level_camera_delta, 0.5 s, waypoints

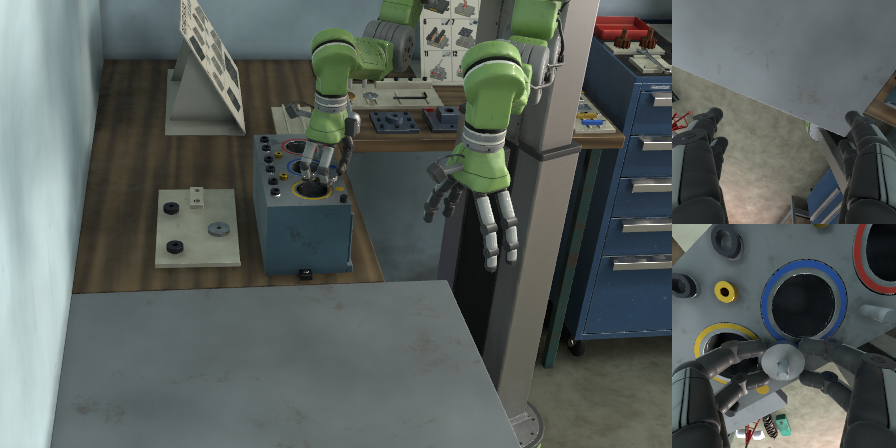R 32 869 1637, 0 100 0, 42 0 91, 30, tips 18 -24 130, 18 22 130, -18 23 130, -18 -23 131. L 240 726 1215, 0 100 0, -52 0 85, 126, tips 18 74 147, 18 -74 147, -18 -74 147, -18 74 147. Base. Camera 1017, 3 51 86, 100 -6 0

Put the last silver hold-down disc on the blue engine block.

R485456498501501499512t500495500i500507500m500506500r500494500 L500500500500500500500 B500500500
